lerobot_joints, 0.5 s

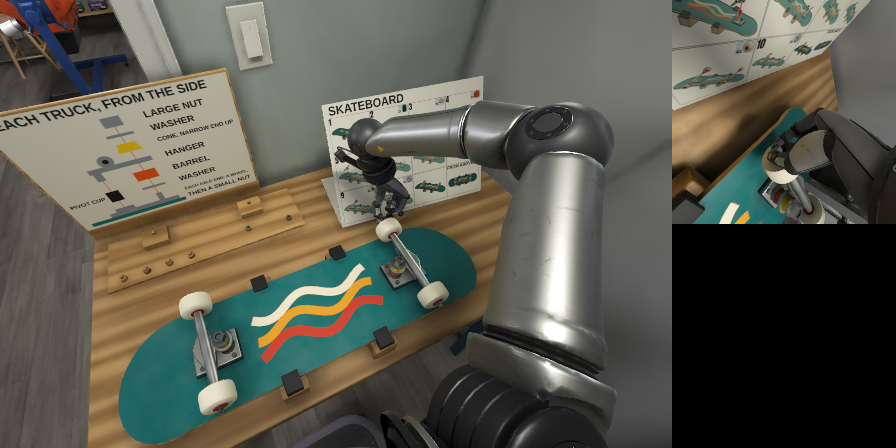R joints 123 46 32 87 108 84 -72, 457 -308 108, -34 33 -88, -4 -94 -34, 2, tips 12 28 104, 13 49 106, 6 37 56, -8 34 50. Torso joints 787. Base. Head -25 52. Camera 119 -35 633, 56 -26 -79, -42 -91 0
{"j1.pos": 123.0, "j2.pos": 45.9, "j3.pos": 31.8, "j4.pos": 87.2, "j5.pos": 107.5, "j6.pos": 83.9, "j7.pos": -72.3, "grip.pos": 3, "thumb_x.pos": 12.2, "thumb_y.pos": 28.3, "thumb_z.pos": 103.7, "index_x.pos": 13.2, "index_y.pos": 48.7, "index_z.pos": 106.0, "middle_x.pos": 5.7, "middle_y.pos": 37.1, "middle_z.pos": 55.7, "ring_x.pos": -8.3, "ring_y.pos": 33.9, "ring_z.pos": 50.3, "t1.pos": 787.2, "forward.pos": 0.0, "left.pos": 0.0, "turn_left.pos": 0.0, "pan.pos": -24.9, "tilt.pos": 51.9}

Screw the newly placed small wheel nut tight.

{"j1.pos": 113.1, "j2.pos": 16.7, "j3.pos": 22.3, "j4.pos": 85.1, "j5.pos": 98.3, "j6.pos": 100.4, "j7.pos": -42.9, "grip.pos": 1, "thumb_x.pos": 13.5, "thumb_y.pos": 38.1, "thumb_z.pos": 101.1, "index_x.pos": 15.3, "index_y.pos": 36.3, "index_z.pos": 101.5, "middle_x.pos": 5.7, "middle_y.pos": 37.1, "middle_z.pos": 53.2, "ring_x.pos": -8.3, "ring_y.pos": 34.9, "ring_z.pos": 47.5, "t1.pos": 788.9, "forward.pos": -0.1, "left.pos": 0.2, "turn_left.pos": 0.0, "pan.pos": -24.9, "tilt.pos": 51.9}
